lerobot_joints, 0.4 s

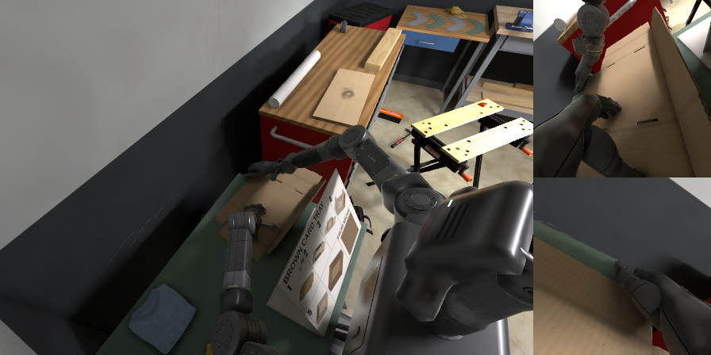R joints 70 57 -115 61 114 2 1, 568 -468 764, 23 15 -96, 97 -15 20, 0, tips 64 96 80, 23 80 105, 4 84 111, -13 79 106, -32 67 90. L joints 57 -12 -74 55 61 -50 -18, 441 -239 815, 1 -3 -100, -23 97 -3, 96, tips 15 11 122, 21 -105 124, 4 -106 126, -12 -106 122, -28 -105 102. Torso joints 326. Base. Camera 167 184 1689, 31 -57 -76, -89 -46 -2
{"right_j1.pos": 70.3, "right_j2.pos": 56.6, "right_j3.pos": -114.9, "right_j4.pos": 61.2, "right_j5.pos": 114.4, "right_j6.pos": 2.1, "right_j7.pos": 1.2, "right_grip.pos": 0, "right_thumb_x.pos": 64.1, "right_thumb_y.pos": 95.5, "right_thumb_z.pos": 79.6, "right_index_x.pos": 23.2, "right_index_y.pos": 80.4, "right_index_z.pos": 104.9, "right_middle_x.pos": 4.5, "right_middle_y.pos": 84.2, "right_middle_z.pos": 111.1, "right_ring_x.pos": -13.3, "right_ring_y.pos": 78.7, "right_ring_z.pos": 105.6, "right_little_x.pos": -31.6, "right_little_y.pos": 67.4, "right_little_z.pos": 90.2, "left_j1.pos": 56.5, "left_j2.pos": -12.0, "left_j3.pos": -74.2, "left_j4.pos": 55.1, "left_j5.pos": 60.7, "left_j6.pos": -50.0, "left_j7.pos": -18.1, "left_grip.pos": 100, "left_thumb_x.pos": 15.4, "left_thumb_y.pos": 11.5, "left_thumb_z.pos": 122.3, "left_index_x.pos": 21.1, "left_index_y.pos": -105.5, "left_index_z.pos": 123.9, "left_middle_x.pos": 3.7, "left_middle_y.pos": -105.5, "left_middle_z.pos": 125.7, "left_ring_x.pos": -12.5, "left_ring_y.pos": -106.5, "left_ring_z.pos": 121.8, "left_little_x.pos": -28.3, "left_little_y.pos": -104.5, "left_little_z.pos": 102.1, "t1.pos": 326.5, "forward.pos": 0.0, "left.pos": 0.0, "turn_left.pos": 0.0}

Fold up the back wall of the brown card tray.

{"right_j1.pos": 69.0, "right_j2.pos": 56.1, "right_j3.pos": -112.3, "right_j4.pos": 59.8, "right_j5.pos": 113.5, "right_j6.pos": 0.9, "right_j7.pos": 1.1, "right_grip.pos": 0, "right_thumb_x.pos": 64.5, "right_thumb_y.pos": 95.6, "right_thumb_z.pos": 79.7, "right_index_x.pos": 23.3, "right_index_y.pos": 80.0, "right_index_z.pos": 105.2, "right_middle_x.pos": 4.5, "right_middle_y.pos": 84.1, "right_middle_z.pos": 111.0, "right_ring_x.pos": -13.6, "right_ring_y.pos": 78.7, "right_ring_z.pos": 105.8, "right_little_x.pos": -30.6, "right_little_y.pos": 65.4, "right_little_z.pos": 90.2, "left_j1.pos": 55.8, "left_j2.pos": -12.5, "left_j3.pos": -74.7, "left_j4.pos": 53.1, "left_j5.pos": 60.5, "left_j6.pos": -49.6, "left_j7.pos": -18.4, "left_grip.pos": 100, "left_thumb_x.pos": 19.7, "left_thumb_y.pos": 8.5, "left_thumb_z.pos": 123.0, "left_index_x.pos": 21.1, "left_index_y.pos": -105.5, "left_index_z.pos": 123.8, "left_middle_x.pos": 2.7, "left_middle_y.pos": -108.5, "left_middle_z.pos": 125.6, "left_ring_x.pos": -12.4, "left_ring_y.pos": -106.3, "left_ring_z.pos": 121.8, "left_little_x.pos": -27.8, "left_little_y.pos": -105.0, "left_little_z.pos": 101.7, "t1.pos": 325.9, "forward.pos": 0.0, "left.pos": 0.0, "turn_left.pos": 0.0}
